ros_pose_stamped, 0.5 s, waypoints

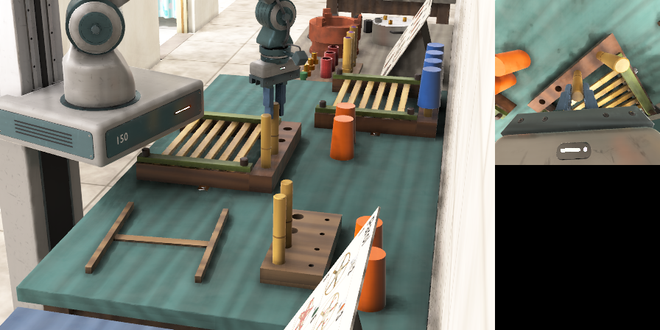R 306 294 920, 0 0 -100, -28 -96 0, 21. Base. Camera 1192 -1211 1542, -49 78 -40, 84 54 0
pose: {position: {x: 0.3057, y: 0.2941, z: 0.9202}, orientation: {x: 0.990, y: -0.144, z: -0.001, w: 0.000}}
gripper: {position: 0.0208}
base: {forward: 0.0000, left: 0.0000, turn_left: 0.000}

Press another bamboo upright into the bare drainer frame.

pose: {position: {x: 0.3050, y: 0.2938, z: 0.9220}, orientation: {x: 0.990, y: -0.144, z: -0.001, w: 0.001}}
gripper: {position: 0.0398}
base: {forward: -0.0001, left: 0.0000, turn_left: 0.000}
